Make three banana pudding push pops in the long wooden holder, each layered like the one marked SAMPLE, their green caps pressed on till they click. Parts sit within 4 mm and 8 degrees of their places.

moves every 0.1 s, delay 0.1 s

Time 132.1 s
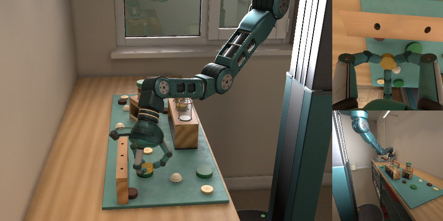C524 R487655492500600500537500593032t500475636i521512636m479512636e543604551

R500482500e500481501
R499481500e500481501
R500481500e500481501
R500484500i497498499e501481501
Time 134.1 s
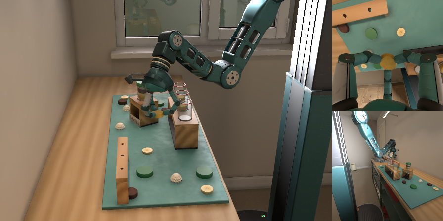C524 R498631539500600497561503579032t500475635i521512636m479512636e557613577

R541490558502510499500i498497499m502497499
R541491550502510499500i498497498m502497499
R537494540502508499500i498497498m502497499
R527499527502506499500i498497498m502497499
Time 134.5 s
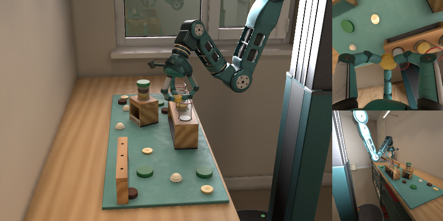C524 R515627560499600498571502570032t500475635i521512635m479512636e570619586

R517502516i498497499m502497499
R507502507i498497499m502497499
Ri498497499m502497499
Ri498497498m502497498
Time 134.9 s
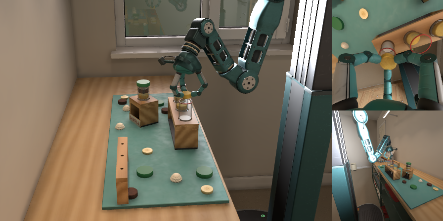C524 R519627564500600499573501569032t500475635i521512636m479512636e574620588

Ri498497498m502497498
R500502499i498497498m502497498
R500508499501501500500i498497499m502497499
R500511499i498497499m502497499
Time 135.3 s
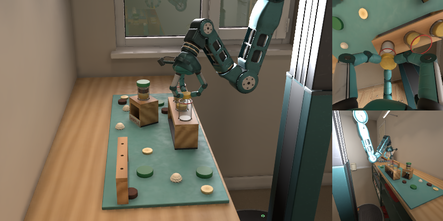C524 R519629564500600500573500568032t500475635i521512635m479512636e574620588

R500511499i498497499m502497499
R500508500t500501499i499498499m501498499
Rt500501500i499500500m500499500
R500501500t500499500i501500500m499500500
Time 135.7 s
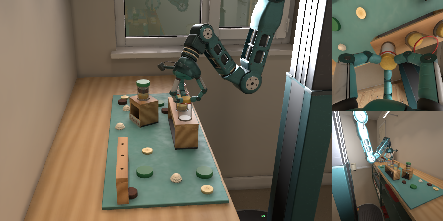C524 R519632564500600501573500568033t500475635i521512636m479512636e577621589

Rt500498500i501501500m499501500
Rt500497500i502501500m498501500
Rt500497500i502501500m497501500
Rt500495500i505503500m495503500
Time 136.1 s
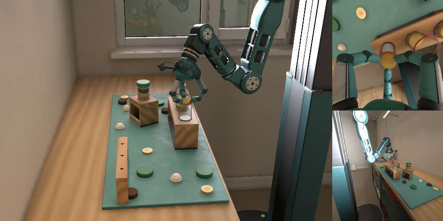C524 R519632564500600500573500568038t500472635i523513636m477513636e577621589

hold
Rt500497501
hold
Ri501500501
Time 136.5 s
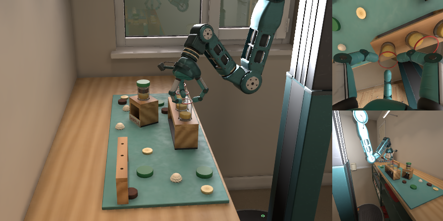C524 R519632564500600500573500568047t500468636i527516636m473516636e577621589

hold
hold
R496487498499500501500t500498503i502501503m498501503
R492474495498500503500
R483472491497498504500t500498502
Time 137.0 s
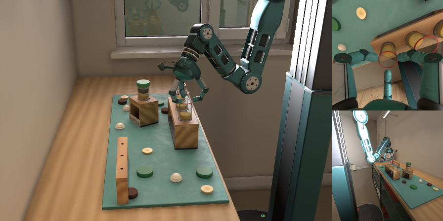C524 R518629563499600499573501568050t500467638i529517638m471517638e573620588

R474480486497496503500
R461498480499493502500
R453516475500490501500
R453534473501488500500
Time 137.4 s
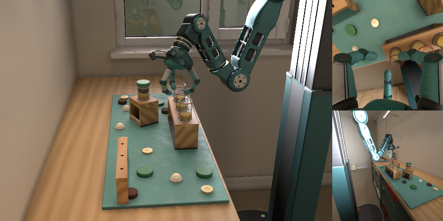C524 R505624557495600497568506573052t500466639i530517639m471517639e561616584

R457545475501488499500
R464554478501489499500
R470557482501491499500
R479557486501493499500
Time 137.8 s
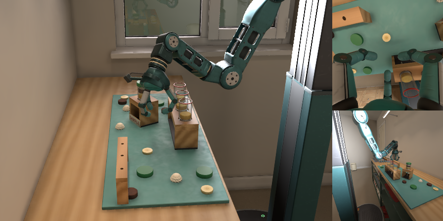C524 R488643547499600498555502583052t500466639i530517639m471517639e555613581

R486553490501494499500
R492543494500496500500
R496531497500498501500
R500517499500499501500
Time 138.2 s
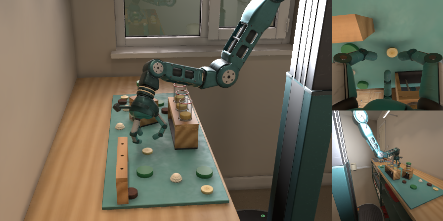C524 R482662544501600500549500587052t500466639i530517639m471517639e553611580

hold
hold
hold
R501511501
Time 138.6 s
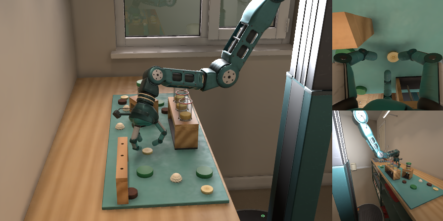C524 R483665543500600500549500587052t500466639i530517639m471517639e553611580

R501522502
R501525502
R500519500500500501500t500504497i498499497m502499497
R500512500t500503498i498499499m502499499
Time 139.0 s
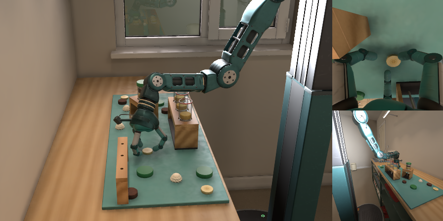C524 R483673544500600500549500587052t500466639i530517639m471517639e554612580

R501507500t500504497i495497498m505497498
R500503500t500499500i499500500m500500499
Rt500500501i497498499m502499499
Rt500503499i494497497m505497497
